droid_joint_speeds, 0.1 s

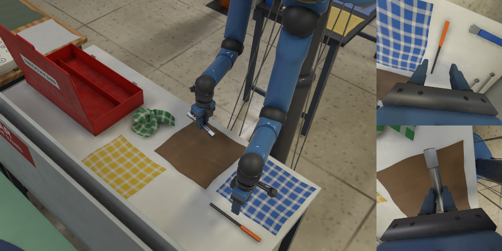R joints -49 5 96 0 -102 -64, 334 76 86, 0 -1 -100, -92 -39 0, 20. L joints 50 9 101 2 -110 -101, 342 520 138, 2 -2 -100, 78 62 0, 54. Torso joints 817. Base. Camera 756 1179 1305, -21 -66 -72, -96 28 3

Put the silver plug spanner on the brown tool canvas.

[-0.27, 0.22, -0.36, 0.02, 0.15, -0.11, 1.00, 0.17, 0.09, -0.20, -0.08, 0.09, -0.55, 0.47, 0.000, 0.000, 0.000, 0.00]
